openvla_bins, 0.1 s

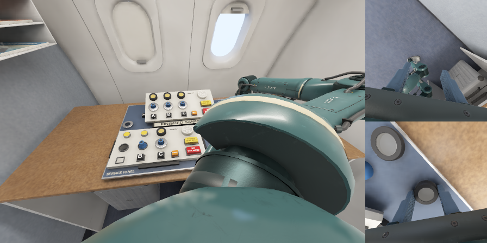R 282 -11 668, 0 75 67, 92 26 -29, 45. L -417 432 -62, 0 75 66, -54 -56 63, 60. Base. Head -57 42. Camera 477, 0 -75 -67

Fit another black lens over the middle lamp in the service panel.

127 124 125 128 128 128 81 128 128 128 128 128 128 139 128 128 128 128 128
